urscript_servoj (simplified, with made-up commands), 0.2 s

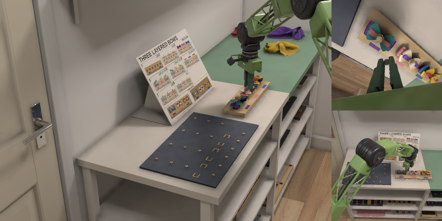R joints 17 46 78 0 56 -95, 953 -274 89, -1 0 -100, 98 -20 -1, 13. Torso joints 533. Base. Camera -347 1029 910, 74 -50 -45, -58 -82 -3
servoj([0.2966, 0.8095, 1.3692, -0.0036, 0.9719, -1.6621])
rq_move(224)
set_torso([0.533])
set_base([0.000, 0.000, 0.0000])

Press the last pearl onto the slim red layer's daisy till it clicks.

servoj([0.3275, 0.8640, 1.2362, -0.0057, 1.0453, -1.6925])
rq_move(255)
set_base([0.000, 0.000, 0.0003])
